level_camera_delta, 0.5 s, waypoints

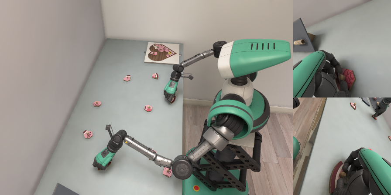R 177 1118 1110, -1 100 0, -46 -1 -89, 10, tips 18 29 106, 18 65 108, 7 44 74, -10 40 66, -21 40 59. L -223 1114 615, -1 100 1, 84 1 55, 10, tips 18 -29 106, 18 -65 108, 6 -44 74, -10 -40 66, -22 -39 59. Base. Camera 1942, 0 70 71, 100 0 0

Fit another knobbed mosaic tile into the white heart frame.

R500500500500500500491t500505500i501492500m500500500r500500500l500501499 L500500500500501500490t500495500i501510500m500500500r500500500l500501499 B500500500
